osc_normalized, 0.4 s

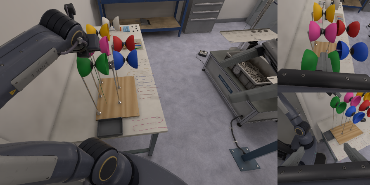R 333 -50 1339, -21 73 -65, 97 23 -4, 110. L 362 434 1251, 60 40 -70, 56 -83 0, 0. Camera 38 37 1556, 56 30 -78, 47 -88 0

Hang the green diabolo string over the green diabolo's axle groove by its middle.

[0.000, 0.000, 0.000, 0.000, 0.000, 0.000, -1.00, 0.010, 0.019, -0.087, 0.000, 0.000, 0.000, 1.00]
